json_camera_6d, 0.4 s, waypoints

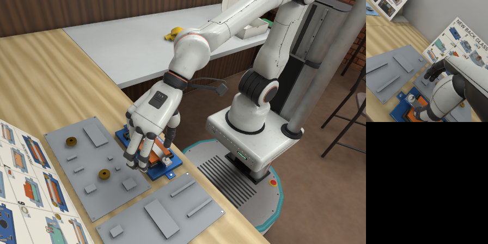R -78 86 693, -15 75 65, -58 46 -67, 91, tips 21 10 177, 34 120 178, 9 124 178, -14 57 94, -30 55 84. Base. Camera 616, 12 -73 -67
{"arm": {"position": [-0.078, 0.086, 0.693], "rotation": [0.800, 0.477, -0.365, -0.581, 0.461, -0.671], "gripper": 0.091, "thumb": [0.021, 0.010, 0.177], "index": [0.034, 0.120, 0.178], "middle": [0.009, 0.124, 0.178], "ring": [-0.014, 0.057, 0.094], "little": [-0.030, 0.055, 0.084]}, "base": [0.000, 0.000, 0.000]}

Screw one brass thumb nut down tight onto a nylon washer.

{"arm": {"position": [-0.103, 0.087, 0.684], "rotation": [0.903, 0.363, -0.227, -0.405, 0.548, -0.732], "gripper": 0.059, "thumb": [0.021, 0.025, 0.177], "index": [0.034, 0.101, 0.178], "middle": [0.009, 0.104, 0.178], "ring": [-0.014, 0.057, 0.094], "little": [-0.030, 0.055, 0.084]}, "base": [0.000, 0.000, 0.000]}
